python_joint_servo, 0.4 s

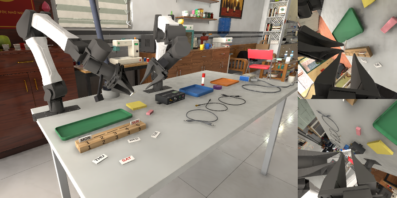R joints 30 -16 137 12 53 -86, 335 -62 900, 20 81 -54, -64 -31 -70, 19. L joints 29 26 79 60 41 -10, 348 2 921, -21 -74 -64, 63 39 -67, 28. Camera 945 -405 1114, -77 55 -33, 58 81 -1
right.servo_j([0.528, -0.285, 2.398, 0.208, 0.926, -1.497])
right.gripper.move(0.019)
left.servo_j([0.502, 0.451, 1.377, 1.050, 0.722, -0.179])
left.gripper.move(0.028)

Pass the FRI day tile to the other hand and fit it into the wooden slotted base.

right.servo_j([0.562, -0.321, 2.419, 0.230, 0.924, -1.538])
right.gripper.move(0.009)
left.servo_j([0.529, 0.447, 1.406, 0.993, 0.702, -0.162])
